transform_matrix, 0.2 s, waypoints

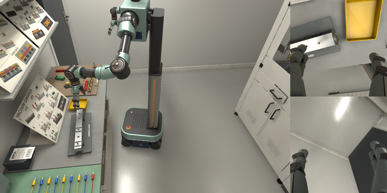R 396 -634 145, 8 -2 -100, 69 72 4, 126, tips 0 -75 146, 12 74 147, -12 74 147. L 378 502 139, 0 0 -100, 0 -100 0, 126, tips 0 75 145, 12 -74 147, -12 -74 147. Base. Camera -165 1427 1046, 7 -74 -66, -99 -11 1
right matrix: -0.721 0.688 0.080 0.396 0.689 0.724 -0.019 -0.634 -0.071 0.042 -0.997 0.145; gripper: 0.126; thumb: 0.000 -0.075 0.146; index: 0.012 0.074 0.147; middle: -0.012 0.074 0.147
left matrix: 1.000 0.000 -0.002 0.378 0.000 -1.000 0.000 0.502 -0.002 0.000 -1.000 0.139; gripper: 0.126; thumb: 0.000 0.075 0.145; index: 0.012 -0.074 0.147; middle: -0.012 -0.074 0.147
base: 0.000 0.000 0.000

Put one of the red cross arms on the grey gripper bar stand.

right matrix: -0.719 0.692 0.073 0.382 0.692 0.721 -0.018 -0.628 -0.065 0.037 -0.997 0.120
left matrix: 1.000 0.000 -0.001 0.378 0.000 -1.000 -0.001 0.503 -0.001 0.001 -1.000 0.138
